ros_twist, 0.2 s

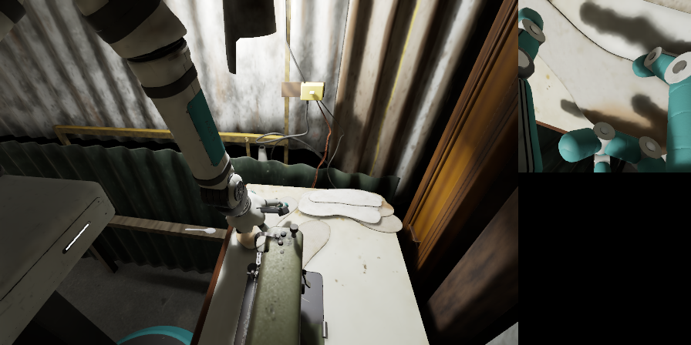R 372 412 26, 16 43 -89, -80 -47 -37, 93, tips 0 -90 147, 48 -12 147, -12 -17 93, -33 41 148, -86 -28 147. Camera 486 -48 589, -16 76 -63, 98 17 -6

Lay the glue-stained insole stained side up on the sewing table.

twist: {linear: {x: 0.000, y: 0.000, z: 0.000}, angular: {x: 0.00, y: 0.00, z: 0.00}}
gripper: {position: 0.100}
thumb: {thumb_x: 0.000, thumb_y: 0.000, thumb_z: 0.000}
index: {index_x: 0.127, index_y: -0.049, index_z: 0.015}
middle: {middle_x: 0.000, middle_y: 0.000, middle_z: 0.000}
ring: {ring_x: -0.087, ring_y: 0.092, ring_z: 0.009}
little: {little_x: 0.000, little_y: 0.000, little_z: 0.000}
